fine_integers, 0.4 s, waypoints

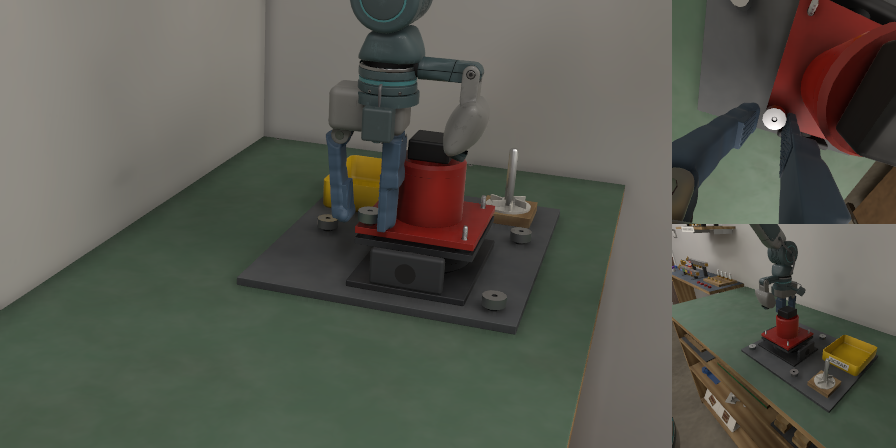R 603 176 87, 0 0 -100, -94 -33 0, 31. Camera 40 1086 488, 53 -77 -36, -82 -58 4
60295,17565,8652,-25634,18148,96,3141

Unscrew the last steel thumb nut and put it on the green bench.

60685,18495,8677,-18280,25557,91,4036
